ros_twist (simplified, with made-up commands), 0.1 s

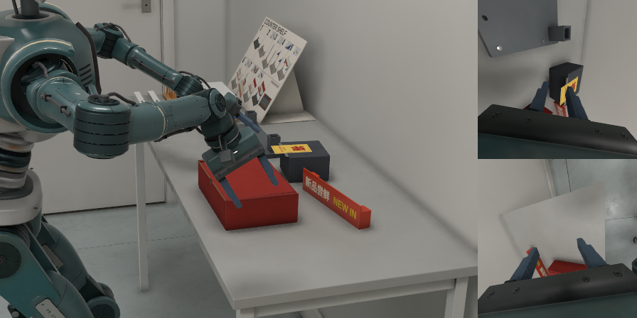R 429 -329 962, 48 0 -88, -88 0 -48, 75. L 586 224 881, 78 -16 -61, 56 -26 78, 34. Base. Camera -6 -1733 1594, 26 90 -36, 96 -27 1

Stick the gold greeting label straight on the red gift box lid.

right_twist: {linear: {x: 0.000, y: 0.000, z: 0.000}, angular: {x: 0.00, y: 0.00, z: 0.00}}
right_gripper: {position: 0.075}
left_twist: {linear: {x: 0.036, y: -0.154, z: 0.019}, angular: {x: -0.26, y: 0.16, z: 0.47}}
left_gripper: {position: 0.034}
cmd_vel: {linear: {x: 0.000, y: 0.000}, angular: {z: 0.00}}
